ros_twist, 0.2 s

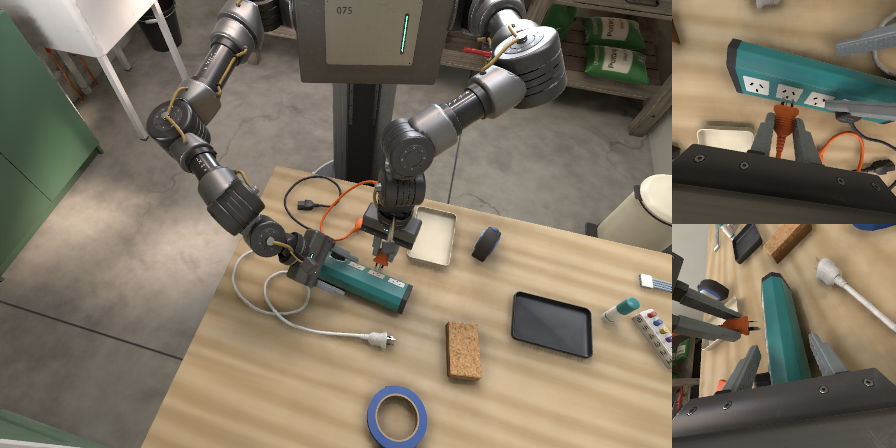R 638 -47 852, 9 77 -63, 86 -37 -34, 68. L 592 38 873, 13 -6 -99, -40 -92 0, 26. Base. Camera 1014 -47 1667, -53 -3 -85, -4 100 -1

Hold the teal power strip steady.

right_twist: {linear: {x: 0.000, y: 0.000, z: 0.000}, angular: {x: 0.00, y: 0.00, z: 0.00}}
right_gripper: {position: 0.028}
left_twist: {linear: {x: 0.001, y: 0.000, z: -0.003}, angular: {x: 0.00, y: 0.00, z: 0.00}}
left_gripper: {position: 0.000}
cmd_vel: {linear: {x: 0.000, y: 0.000}, angular: {z: 0.00}}
